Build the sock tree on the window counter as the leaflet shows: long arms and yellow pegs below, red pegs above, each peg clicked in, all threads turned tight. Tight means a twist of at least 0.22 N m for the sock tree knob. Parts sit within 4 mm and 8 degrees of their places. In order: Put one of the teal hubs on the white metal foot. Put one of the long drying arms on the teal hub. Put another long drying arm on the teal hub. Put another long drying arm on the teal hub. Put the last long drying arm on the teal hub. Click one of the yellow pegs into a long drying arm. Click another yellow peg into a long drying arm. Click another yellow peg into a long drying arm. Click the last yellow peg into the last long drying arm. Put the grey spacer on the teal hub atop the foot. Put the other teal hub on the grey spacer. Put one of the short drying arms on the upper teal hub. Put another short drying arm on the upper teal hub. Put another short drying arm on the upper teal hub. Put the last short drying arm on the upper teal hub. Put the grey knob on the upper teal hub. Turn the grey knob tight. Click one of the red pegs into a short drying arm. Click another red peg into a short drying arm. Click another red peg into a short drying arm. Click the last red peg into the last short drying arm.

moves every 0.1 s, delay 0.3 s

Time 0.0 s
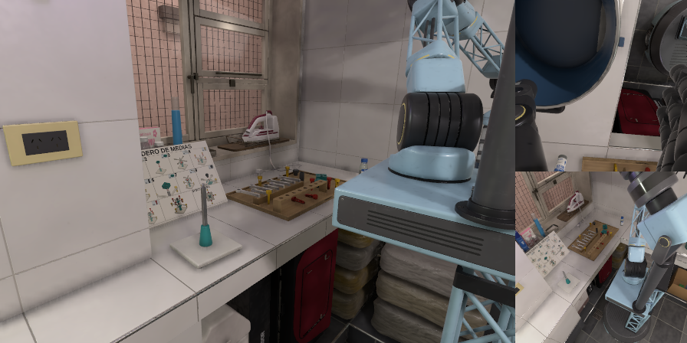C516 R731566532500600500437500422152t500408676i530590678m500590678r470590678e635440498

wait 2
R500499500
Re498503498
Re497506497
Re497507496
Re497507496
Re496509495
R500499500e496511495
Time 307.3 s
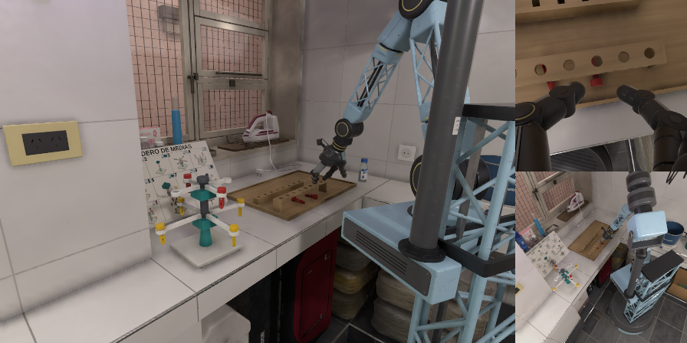C516 R577602568475587543582495557038t500468676i530624658m500529678r470623659e623445483

hold
hold
hold
hold
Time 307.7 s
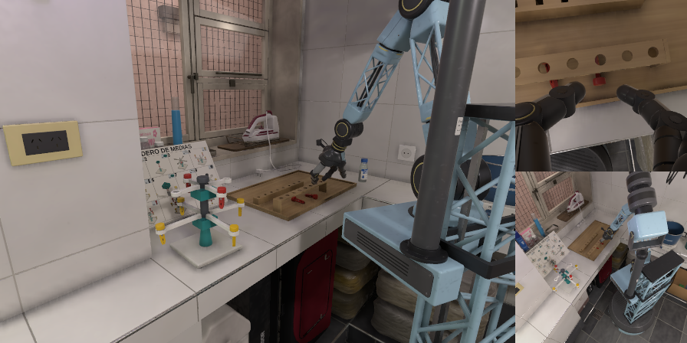C516 R576602568475587543582495558038t500468676i530623658m500529678r470623659e623445483

hold
R500506500
R500514500
R500526501
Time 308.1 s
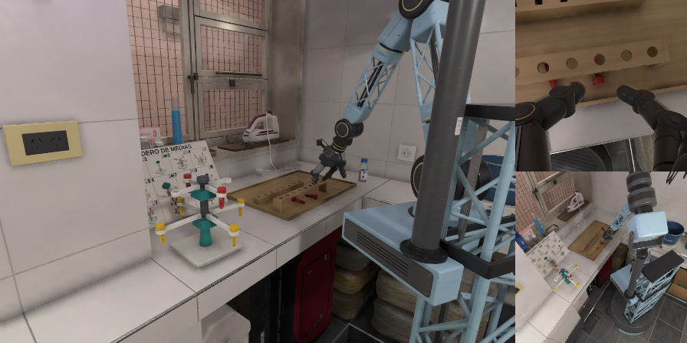C516 R576602568475587543582495557038t500468676i530623658m500529678r470623659e623445483

R500533501
R499531502501500500500
R498523504
R497517506
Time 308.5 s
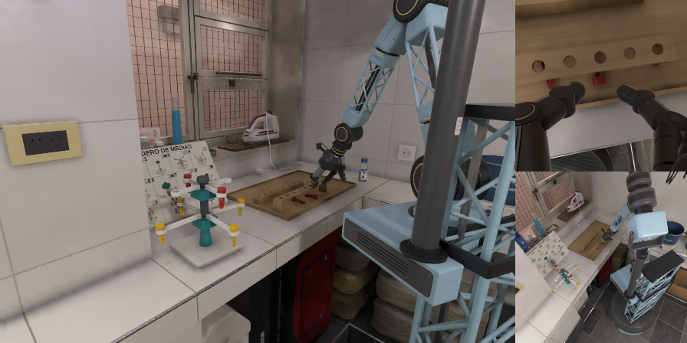C516 R576608569475587543582495557038t500468676i530624658m500529678r470623659e620448488

R496514507t500502500m500498500r500502498
R496512506t500506500m500495500
R497509505t500509500m500492500
R499505503t500507500m500490500
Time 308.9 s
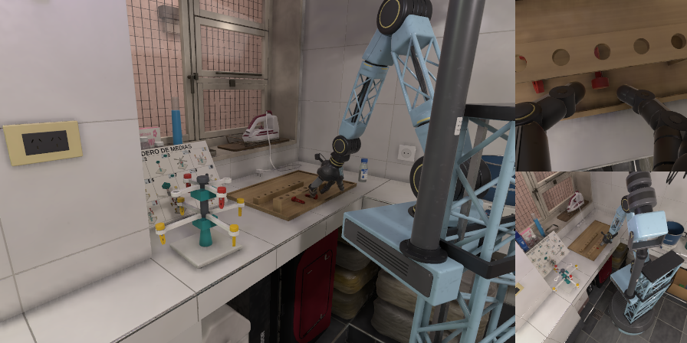C516 R575619570475586543582495558038t500468676i530623658m500529678r470623659e613453498

Rt500505500m500495500
Rt500506500m500495500
hold
Rt500503500m500499500
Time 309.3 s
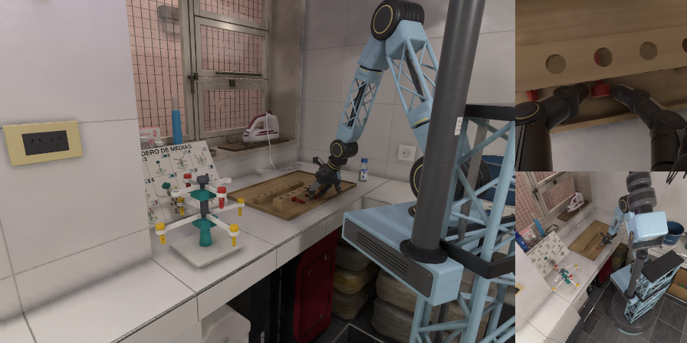C516 R574622572474586544582495558026t500474676i530624658m500523678r470622660e611456502

Rt500508497i500499500m500489496r500501499
R501499501t500515494i500496503m500479491r500497502
R501495501t500519492i500492506m500474488r500494505
R503492498t500516494i500493506m500479491r500492506
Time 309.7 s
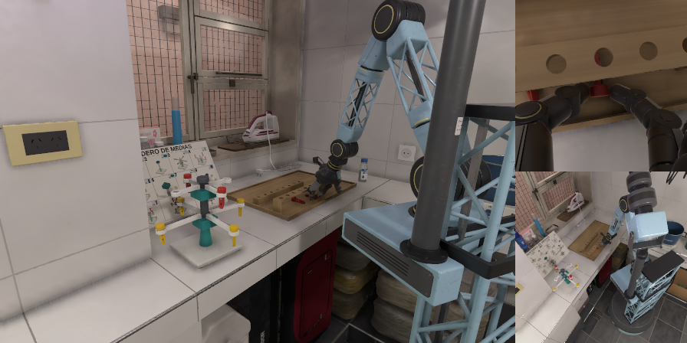C516 R574622572474586543582496558022t500474677i530623658m500520678r470622660e612456502

R506492494t500511496i500495504m500486495r500494505
R509496492t500509497i500497502m500488496r500495503
R510499491i500497502r500498501
R511500490r500498501
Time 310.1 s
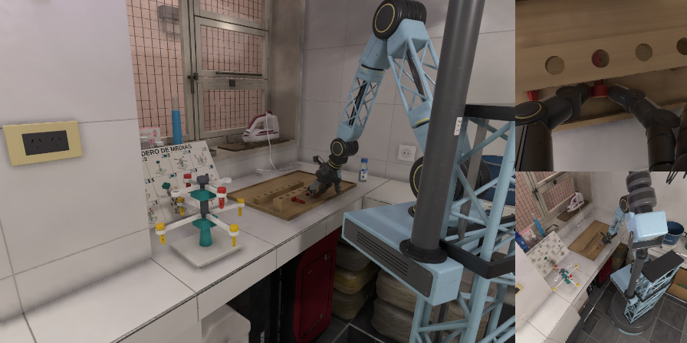C516 R575621572475586544582495557018t500476676i530612667m500518677r470614666e612455500

R511499490i500498501r500495503
R511499490
R511499490i500497502r500495503
R508494493i500496502r500496502
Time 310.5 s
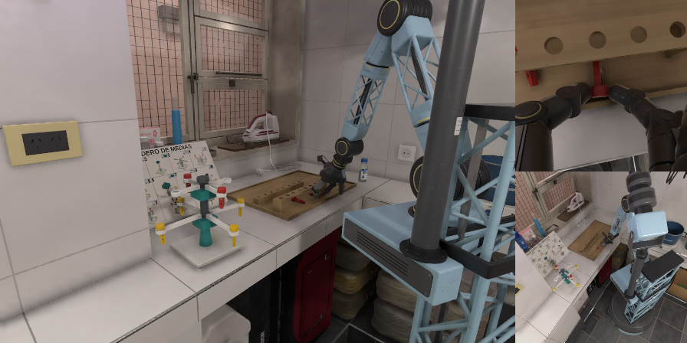C516 R579620568475586544582495557019t500476676i530609670m500518678r470608670e615453498

R505487495
R503479497
R502474499i500497502r500497501
R501477500t500510497i500496502m500486495r500497501
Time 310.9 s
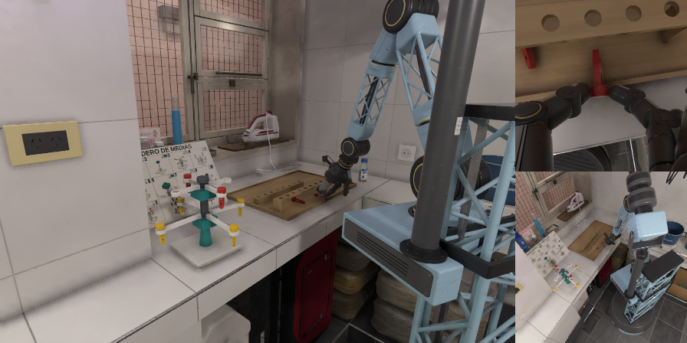C516 R583618565475586544582495557019t500476676i530606671m500518678r470603673e618451495

R500484501t500509497m500487495r500497501
R499492501i500499500r500496502
Ri500498501
Ri500498501
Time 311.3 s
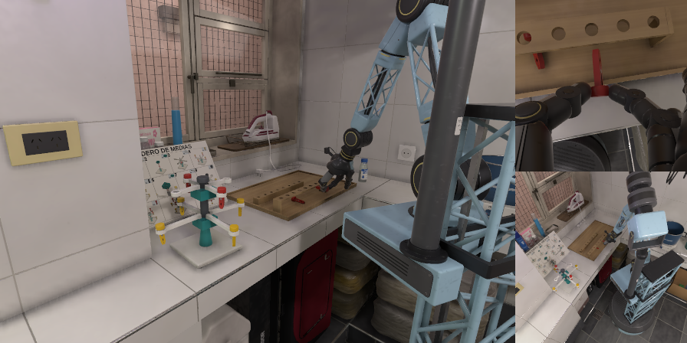C516 R584609564475586544582495557019t500476676i530602674m500518678r470599675e623446485

Ri500497501
hold
hold
R500500499i500498501
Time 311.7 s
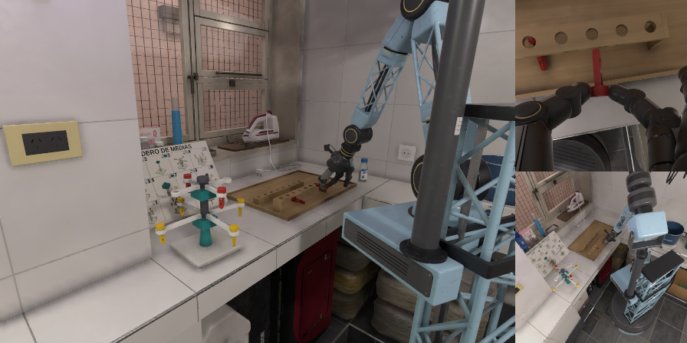C516 R584607564475586544582495557019t500476676i530597675m500518678r470595676e625445484

R499501499
hold
R500500500
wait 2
R499495500499501501500
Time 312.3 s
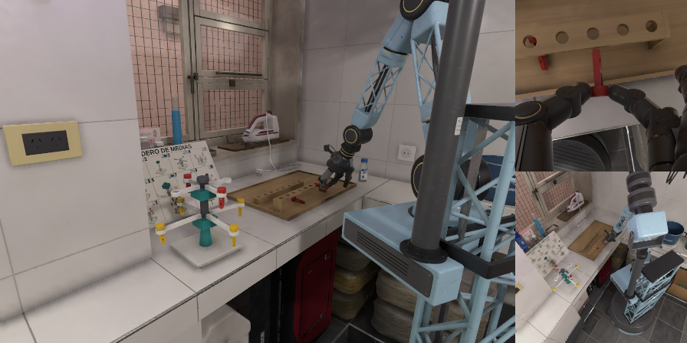C516 R583607564475586544582495557019t500476676i530595676m500518678r470595676e624445484

R499490501497502502500
R500491502496502502500
R499495503495503502500t500510497m500486495
R498498503495503503500t500509497m500487495
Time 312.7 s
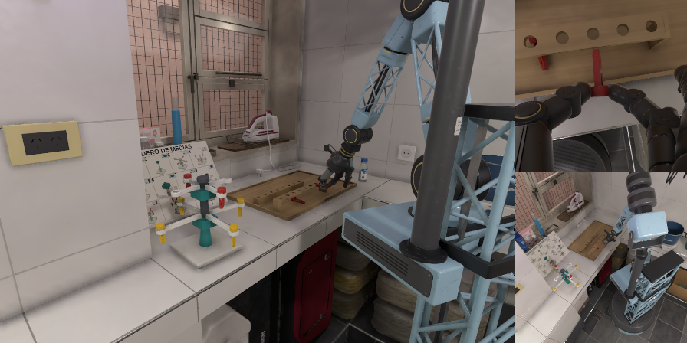C516 R583606564475586543582496557019t500476676i530595677m500518678r470595677e625445483

R499498502494503503500t500510497m500486495
R499498502494503503500t500512496m500483493
R498498503495503503500t500510497m500486495r500499500
R498498503495503503500t500509497m500487495
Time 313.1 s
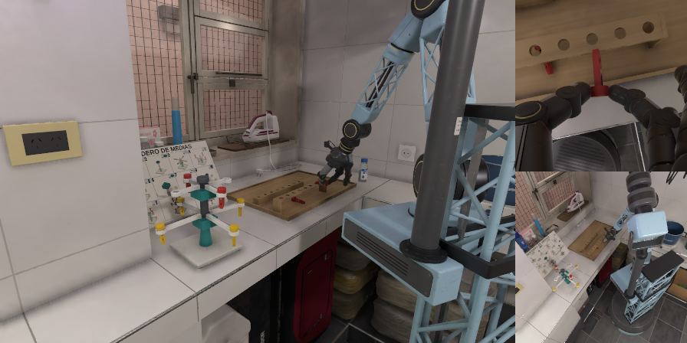C516 R583604564474588539585502553019t500476676i530595677m500518678r470595677e633445484

R498497504492505504500t500510497m500485495
R497496507484510506500t500512496m500482493
R495494510477514509500t500515495m500479491r500501500e535519527
R493492513473517509500t500517494m500476490e530522531
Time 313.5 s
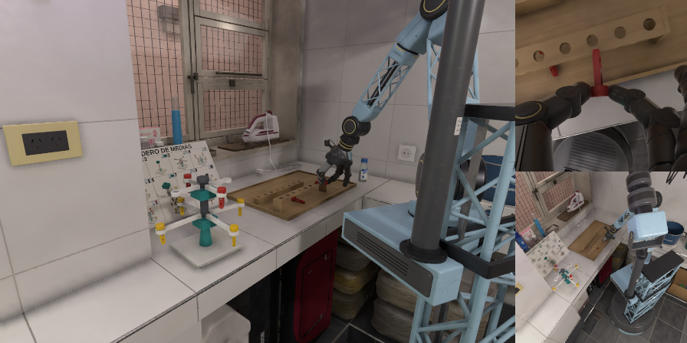C516 R582603565472590533587509549019t500476676i530595677m500518678r470594677e641447487

R492491513470518508500t500518493m500474488e522525535
R492492513468518506500t500518493m500473488
R492493513468518505500m500474488
R491493513468518503500
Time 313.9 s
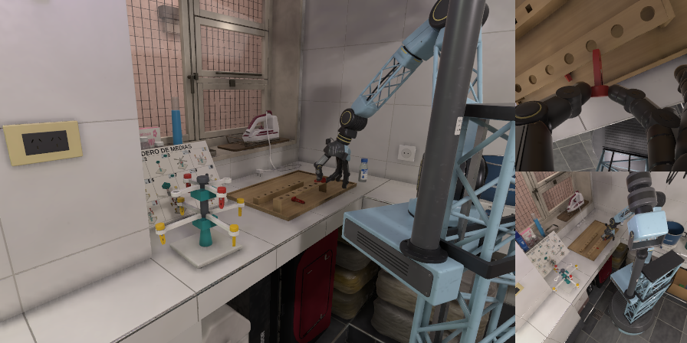C516 R580600569466593511592530525018t500477676i530595677m500518678r470595676e653454496

R492493513468517501500e500532542
R492494513467516499500e497535543
R492495512466516497500e493537542
R491495512466514495500t500517494m500475489e489539541
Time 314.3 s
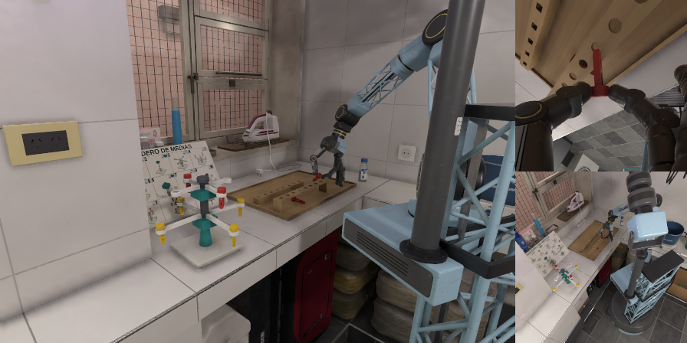C516 R576596573458588479591539482018t500477676i530595677m500518678r470595677e657465512

R491495512467513494500e487541539
R492499511470511493500e487540535
R494503508474508493500
R496509505483505496500
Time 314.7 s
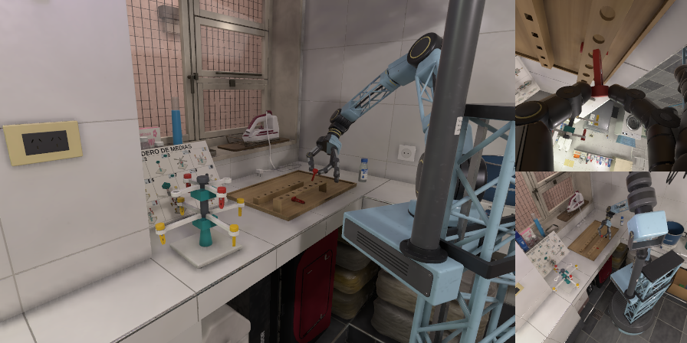C516 R573592578453572450583517447018t500477676i530594677m500518678r470595677e654479529

R497513502492502498500
R499510500
Rt500512496i500499500m500482493r500499500
Rt500507497m500489496
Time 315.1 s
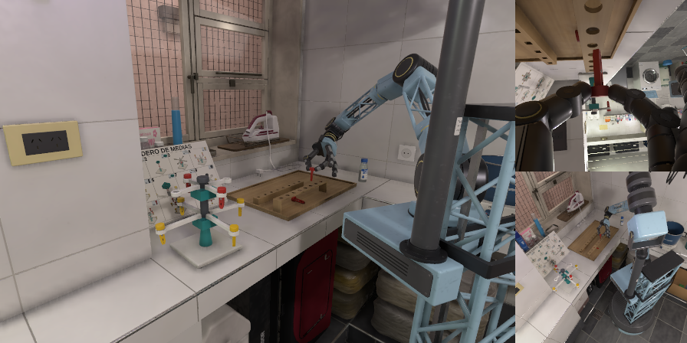C516 R570593581451555433576489435018t500477676i530594677m500518678r470595677e649494541

hold
hold
R501503500500500501500t500509497i500501500
R501505502m500488495
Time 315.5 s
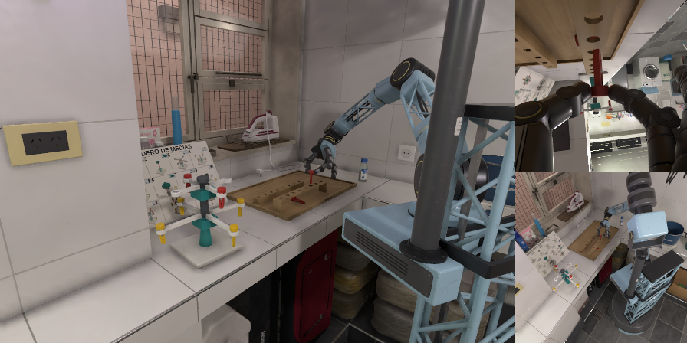C516 R570595581451554432575487436019t500476676i530593677m500518678r470594677e649496542

R501507502500500501500m500487495
R500507501501500501500r500501500
R500507500
R500506500
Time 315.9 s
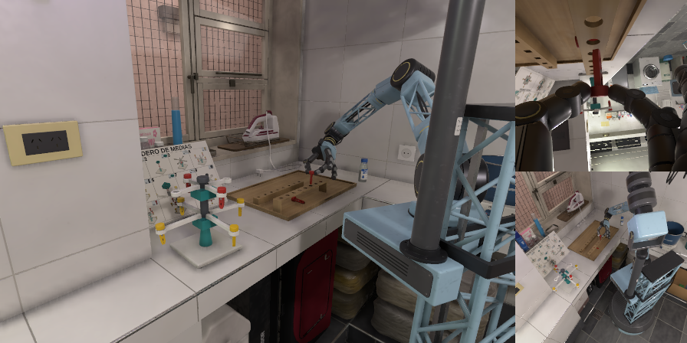C516 R570596582450554432575487436019t500476676i530594677m500518678r470594677e649497543

hold
R500501500
hold
hold
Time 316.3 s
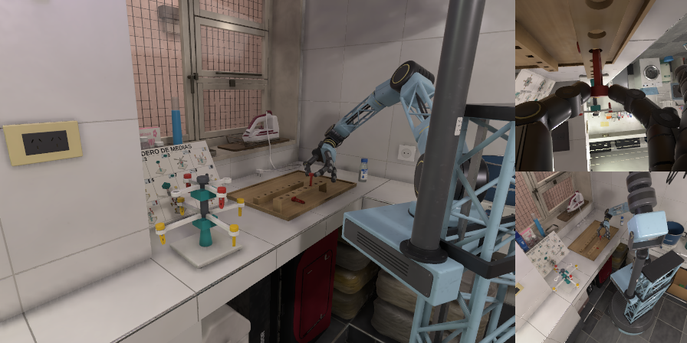C516 R570599582450554432576489435019t500476676i530594677m500518678r470595677e649498544

R500496500
R500491500
R500489500
R500491500
R500494500
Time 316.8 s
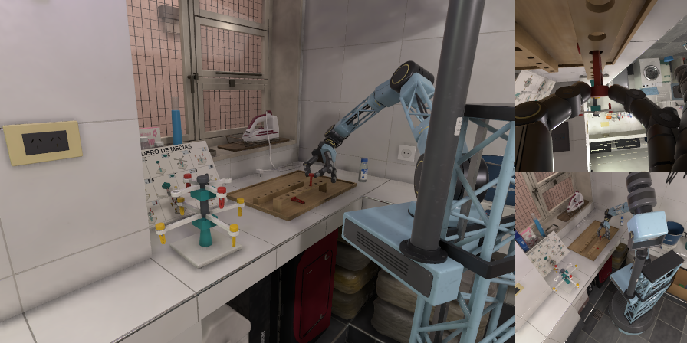C516 R570599582450554432576489435019t500476676i530594677m500518678r470595677e649498544

hold
hold
hold
R501503501
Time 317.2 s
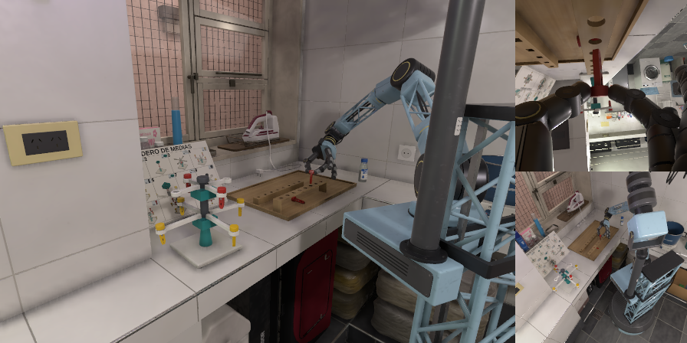C516 R571595582450554432575489435019t500476676i530594677m500518678r470595677e649496542

R502505502
R502507502500500499500e503505503
R501507501
R501507500
R500506500
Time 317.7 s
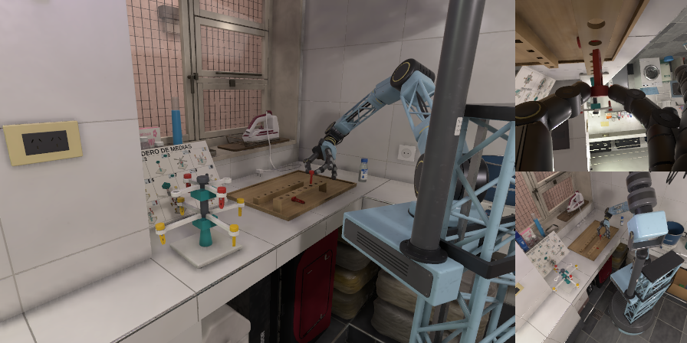C516 R571596583450554432576489435019t500476676i530594677m500518678r470595677e649497543

hold
hold
hold
R500504500
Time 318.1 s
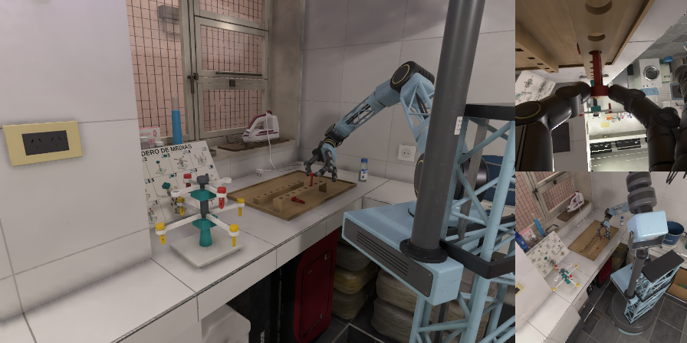C516 R571599583450554432575488435019t500476676i530594677m500518678r470595677e650499544

R500508500
R500511500
R500512500
R500513500
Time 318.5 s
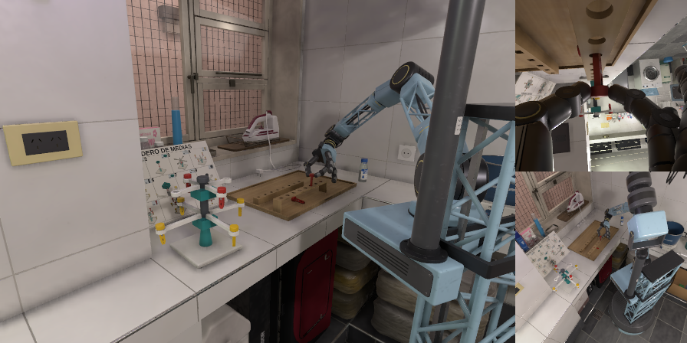C516 R571600583450554432575488435019t500476676i530594677m500518678r470595677e649499544

R500513500
R501511500
R501508500
R500505500
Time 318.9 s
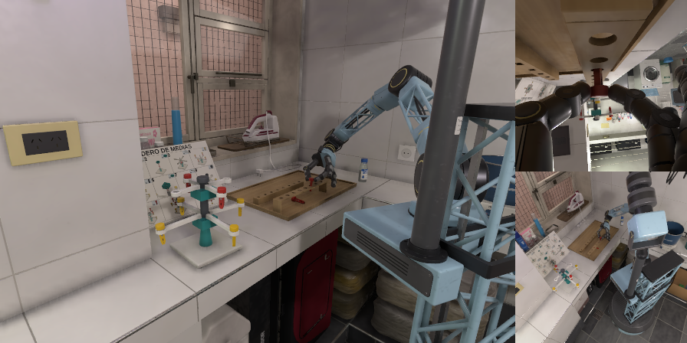C516 R571606583450554432575488436019t500476676i530594677m500518678r470595677e649502546

hold
Rt500512496m500485494
R501500500t500513496m500482493
Rt500511496m500485494
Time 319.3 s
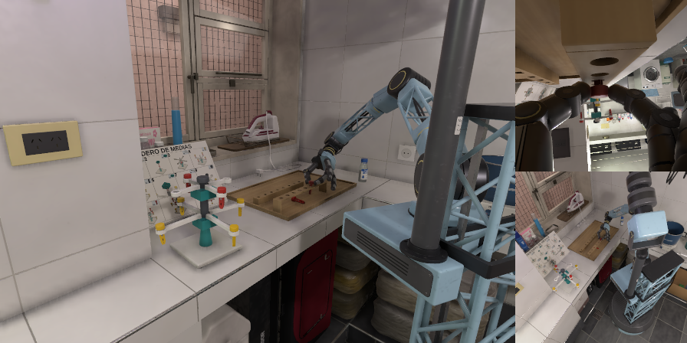C516 R571609583450554432575488435019t500476676i530594677m500518678r470595677e649504547

R501499501t500503499m500495498
R501498501t500499500m500501500
Rt500499500
Rt500499500m500501500
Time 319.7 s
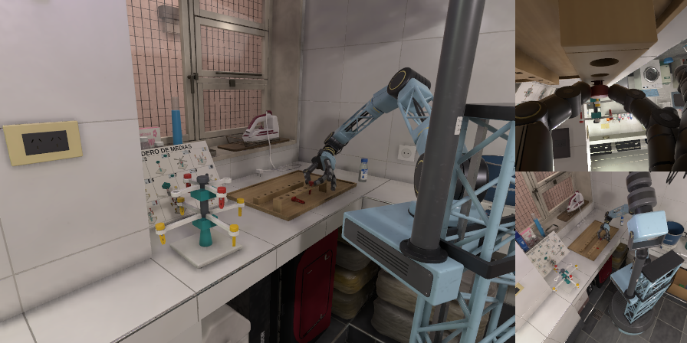C516 R571609583450554432575488435019t500476676i530594677m500518678r470595677e649504547

Rt500499500
R500499500t500497500m500503500
R500493500t500493500i500510495m500509500r500510495
R500486499502499500500t500498500i500517491m500503500r500516491
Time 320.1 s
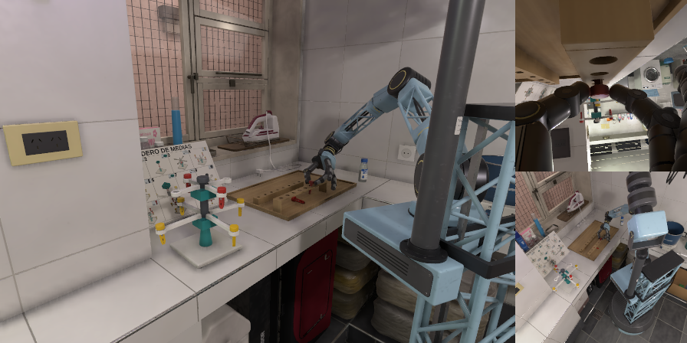C516 R571608583450554432575488435023t500474676i530594677m500520678r470595677e649504547

R499480498510497498500t500497500i500520488m500504500r500517490e498474485
R497478498518494495500t500497500i500516489m500504500r500516489e493460476
R496482497524490493500t500498500i500513490m500504500r500515489
R495488496528487491500i500510492r500511491
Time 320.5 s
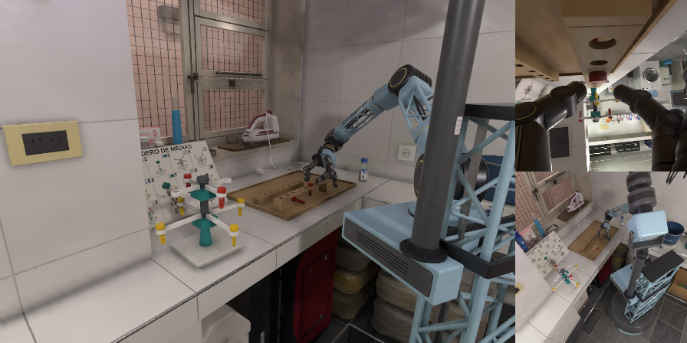C516 R571605583451556433576490436032t500470676i530606671m500526678r470606671e649501546

R495492495529485489500r500507494
R495492495529484487500i500504497
R495493496528483486500r500502498
R495494495527483485500
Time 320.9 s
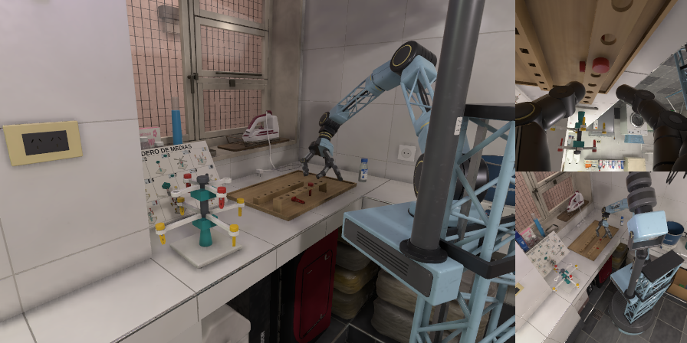C516 R570599582468582452585503447038t500468676i530622659m500529678r470622659e643483534

R495497495524484485500e467471464
R496501496519487486500
R498508498512492490500
R499512499506496495500
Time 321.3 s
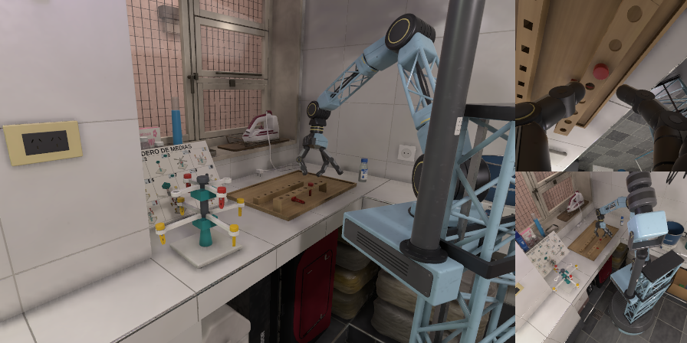C516 R569597581494598484596501471038t500468676i530625657m500529678r470624657e629465517

R500509500
R501504500
hold
hold
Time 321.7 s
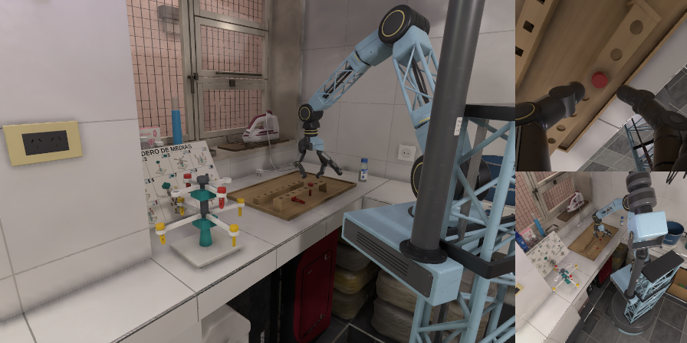C516 R568600580506600498598494482038t500468676i530625657m500529678r470624657e621460510

R500504499
R500508498
R499513498
R499515499t500502500m500498500
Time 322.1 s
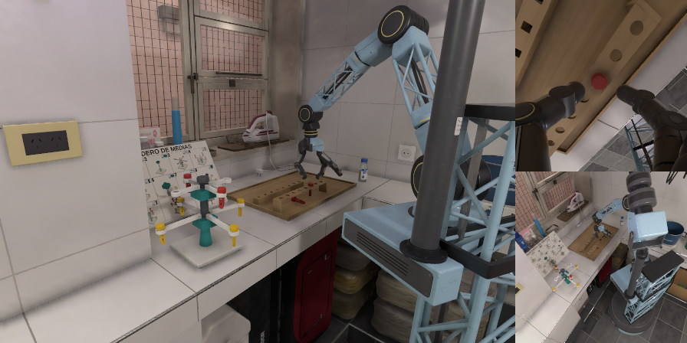C516 R568601580506600499598494481038t500468676i530625657m500529678r470624657e620460510

R500513499t500506500m500495500
R500509499t500509500m500492500
R500505500t500511500m500490500
Rt500505498i500499501m500493498r500499501
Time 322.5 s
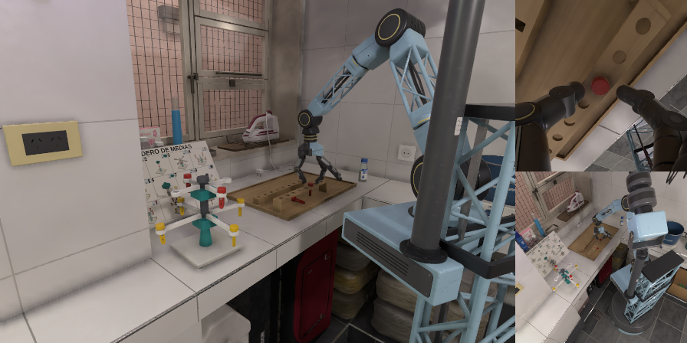C516 R568607579506600498598493482037t500469676i530625657m500529678r470624657e619462512

Rt500505498i500497503m500494498r500497503
Ri500495504m500495497r500495504
Rt500506498i500495504m500495498r500494505
R501499499t500510497i500496504m500491497r500493506
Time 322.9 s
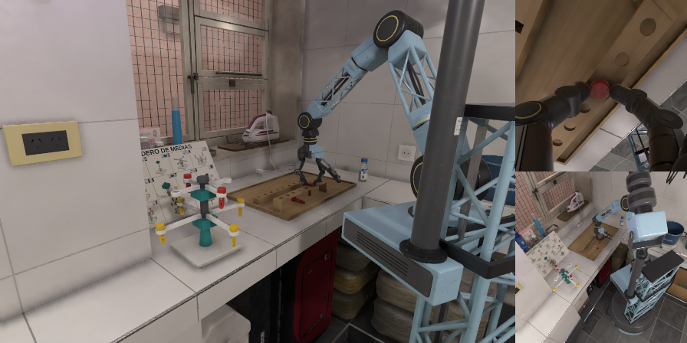C516 R567608580506600499598494481022t500474676i530624657m500520677r470624657e618463514

R501493499i500494505r500494505
R501486499t500511496m500490497r500493505e506495494
R501476499t500512496i500497502m500489496r500494504
R501470500i500499500m500486495r500493505
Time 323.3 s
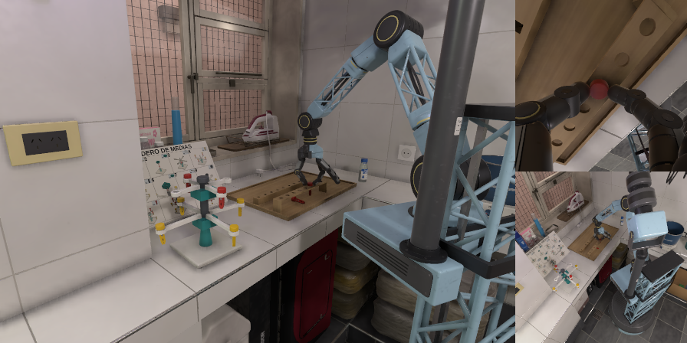C516 R567608579506600499598494481020t500474676i530619662m500518676r470617663e618463513

R500473500t500508498i500499501m500489497r500492505
R500481500t500509497i500499501m500488496r500492505
R500491501t500508498i500499500m500489496r500492504
Ri500499500r500493504
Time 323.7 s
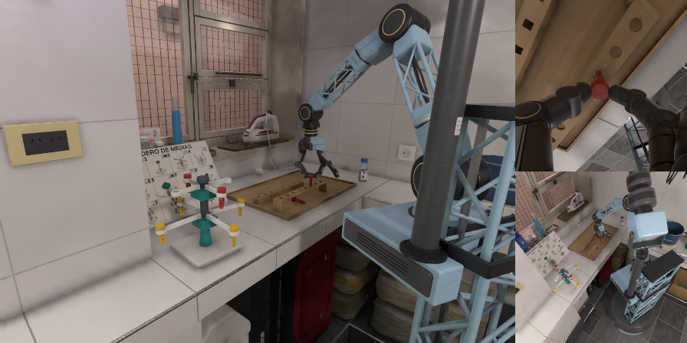C516 R568598579506600499598494481019t500476675i530610669m500519677r470610668e620459509

Rr500493503
Ri500494503r500494503
R501499499i500492504
R500494499500499500500
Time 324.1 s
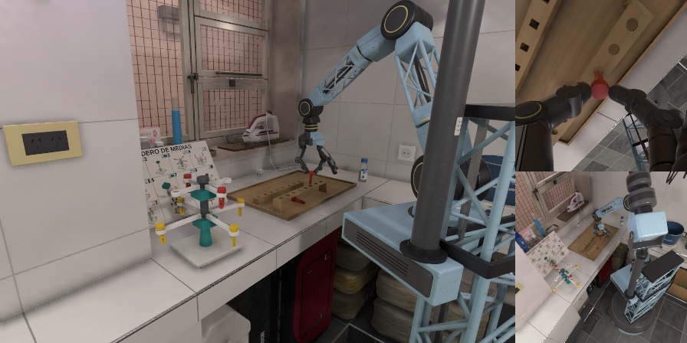C516 R568594579506600499598494481019t500476676i530608670m500519677r470600674e621458506

R497489496500498500500i500493504r500498501
R489485488500493500500i500493503
R481483479499487501500e501491487
R472480469499481501500e501490483
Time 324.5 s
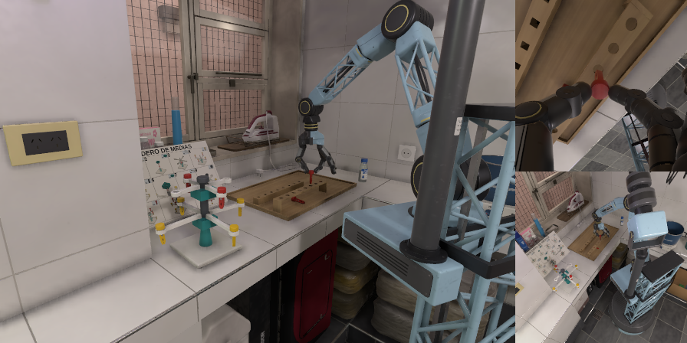C516 R568593579506600499598494482019t500476676i530601673m500519677r470596676e621457506

R467477463499478501500t500510497m500486495e499488479
R463475458499475502500t500512496m500483493e497488477
R462475458499474502500t500514495m500480491e497488478
R462475458499474501500t500515494m500477490e496491480
